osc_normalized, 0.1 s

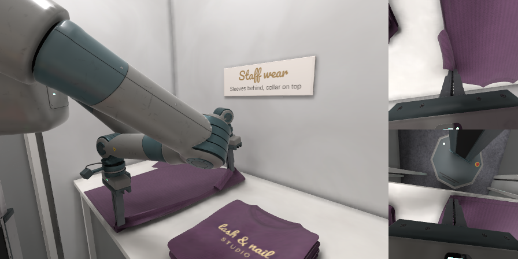R 231 72 39, 0 0 -100, -34 94 0, 3. L 731 194 90, 18 6 -98, -34 94 0, 3. Base. Camera 254 -597 454, 35 92 -18, 93 -36 -4

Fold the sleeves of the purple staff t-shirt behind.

[-0.006, 0.014, 0.014, -0.004, -0.005, 0.000, 0.98, -0.021, 0.060, 0.048, 0.002, -0.015, -0.002, 0.96, 0.000, 0.000, 0.000]
